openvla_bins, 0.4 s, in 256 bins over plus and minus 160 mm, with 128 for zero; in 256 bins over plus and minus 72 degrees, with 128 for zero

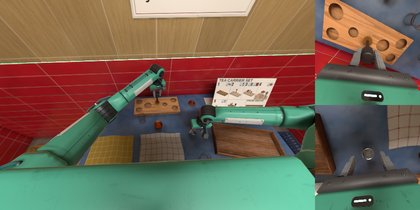R 250 170 691, -1 60 80, -100 3 -3, 66. L -3 -79 798, 0 60 80, -95 25 -18, 33. Base. Camera 750, 0 -60 -80

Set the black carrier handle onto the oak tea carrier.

127 128 127 128 128 128 153 127 128 128 128 128 128 54 128 128 128
